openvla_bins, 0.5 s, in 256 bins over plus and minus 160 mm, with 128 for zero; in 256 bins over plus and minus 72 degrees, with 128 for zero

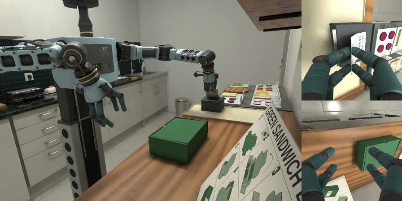R -124 49 615, 39 79 48, 45 -62 65, 60, tips 19 -38 131, 19 38 131, -19 37 131, -19 -38 131. L 367 -63 1121, 30 74 60, 45 -67 60, 0, tips 19 5 131, 19 -7 131, -19 -6 130, -19 6 130. Base. Camera 1247, -6 -97 -25

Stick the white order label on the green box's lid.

128 128 128 128 128 128 137 128 128 128 128 128 128 128 128 128 128 128 128 120 104 106 128 142 134 0 128 128 128 128 128 128 128 128 128 128 128 128 128 128 128
